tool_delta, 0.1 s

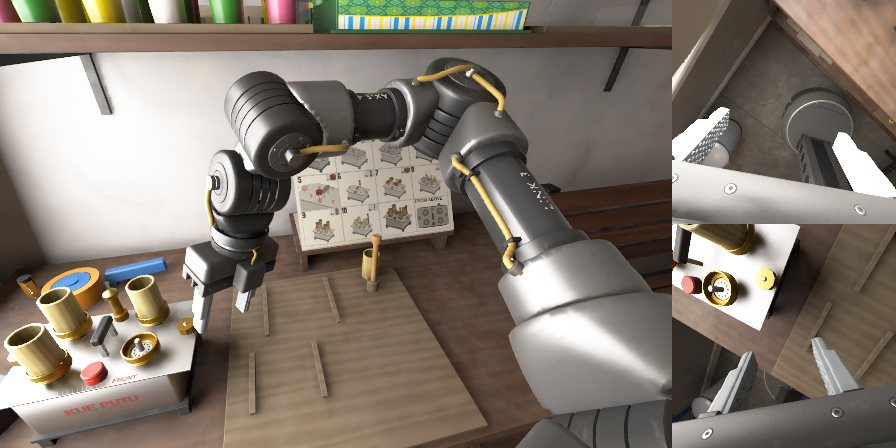R -164 346 317, -31 95 -7, 60 25 76, 58. L -502 261 -57, 0 100 0, 76 0 65, 110. Base. Head -34 32. Camera 542, 0 53 85, 100 0 0

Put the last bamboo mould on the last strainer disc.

R457542493498495519500 L500500500500500500500 B500500500
